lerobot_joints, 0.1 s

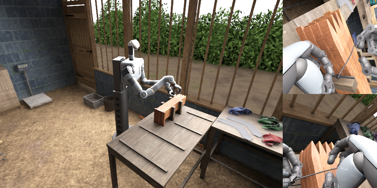R joints 34 13 -36 99 17 -81 26, 603 8 994, 1 -1 -100, 91 41 1, 7, tips 17 30 108, 25 62 109, 6 44 75, -13 40 67. L joints 2 12 -11 104 68 -57 63, 543 29 944, -6 -100 3, -80 6 59, 0, tips 15 -41 108, 24 -49 109, 6 -45 63, -14 -43 56. Torso joints 728. Base. Camera 719 -1724 1815, -27 86 -44, 95 30 0
{"right_j1.pos": 34.5, "right_j2.pos": 13.5, "right_j3.pos": -36.2, "right_j4.pos": 99.3, "right_j5.pos": 16.7, "right_j6.pos": -81.5, "right_j7.pos": 25.9, "right_grip.pos": 7, "right_thumb_x.pos": 17.4, "right_thumb_y.pos": 29.9, "right_thumb_z.pos": 107.8, "right_index_x.pos": 25.3, "right_index_y.pos": 62.0, "right_index_z.pos": 108.7, "right_middle_x.pos": 5.6, "right_middle_y.pos": 44.0, "right_middle_z.pos": 74.6, "right_ring_x.pos": -13.1, "right_ring_y.pos": 40.2, "right_ring_z.pos": 66.8, "left_j1.pos": 2.2, "left_j2.pos": 12.0, "left_j3.pos": -11.2, "left_j4.pos": 103.9, "left_j5.pos": 68.3, "left_j6.pos": -57.4, "left_j7.pos": 62.5, "left_grip.pos": 0, "left_thumb_x.pos": 15.4, "left_thumb_y.pos": -40.5, "left_thumb_z.pos": 108.1, "left_index_x.pos": 24.1, "left_index_y.pos": -48.9, "left_index_z.pos": 108.8, "left_middle_x.pos": 5.6, "left_middle_y.pos": -45.2, "left_middle_z.pos": 63.1, "left_ring_x.pos": -13.5, "left_ring_y.pos": -42.5, "left_ring_z.pos": 56.0, "t1.pos": 727.9, "forward.pos": 0.0, "left.pos": 0.0, "turn_left.pos": 0.0}

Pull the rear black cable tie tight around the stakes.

{"right_j1.pos": 32.7, "right_j2.pos": 13.3, "right_j3.pos": -38.7, "right_j4.pos": 99.5, "right_j5.pos": 10.5, "right_j6.pos": -79.7, "right_j7.pos": 29.6, "right_grip.pos": 7, "right_thumb_x.pos": 17.0, "right_thumb_y.pos": 30.0, "right_thumb_z.pos": 107.1, "right_index_x.pos": 25.2, "right_index_y.pos": 61.9, "right_index_z.pos": 108.6, "right_middle_x.pos": 5.6, "right_middle_y.pos": 44.0, "right_middle_z.pos": 74.7, "right_ring_x.pos": -13.3, "right_ring_y.pos": 40.1, "right_ring_z.pos": 66.1, "left_j1.pos": 2.1, "left_j2.pos": 12.0, "left_j3.pos": -11.2, "left_j4.pos": 103.9, "left_j5.pos": 68.3, "left_j6.pos": -57.5, "left_j7.pos": 62.5, "left_grip.pos": 0, "left_thumb_x.pos": 18.8, "left_thumb_y.pos": -49.2, "left_thumb_z.pos": 103.3, "left_index_x.pos": 23.2, "left_index_y.pos": -41.1, "left_index_z.pos": 103.6, "left_middle_x.pos": 5.6, "left_middle_y.pos": -45.0, "left_middle_z.pos": 63.7, "left_ring_x.pos": -13.3, "left_ring_y.pos": -41.8, "left_ring_z.pos": 56.7, "t1.pos": 727.9, "forward.pos": 0.0, "left.pos": 0.0, "turn_left.pos": 0.0}
